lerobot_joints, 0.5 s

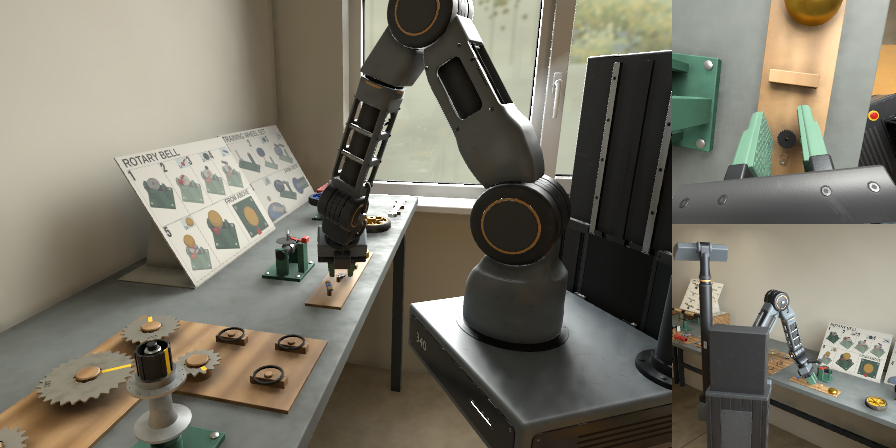R joints 50 22 137 88 -26 141, 234 -334 849, -11 -54 -83, -97 23 -2, 27. Torso joints 462. Base. Camera 463 529 1206, -24 -93 -28, -97 25 -2
{"j1.pos": 49.9, "j2.pos": 21.7, "j3.pos": 137.3, "j4.pos": 87.6, "j5.pos": -25.8, "j6.pos": 141.4, "grip.pos": 29, "t1.pos": 462.1, "forward.pos": 0.0, "left.pos": 0.0, "turn_left.pos": 0.0}

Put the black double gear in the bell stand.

{"j1.pos": 49.9, "j2.pos": 21.7, "j3.pos": 137.3, "j4.pos": 87.6, "j5.pos": -25.8, "j6.pos": 141.3, "grip.pos": 13, "t1.pos": 462.1, "forward.pos": 0.0, "left.pos": 0.0, "turn_left.pos": 0.0}
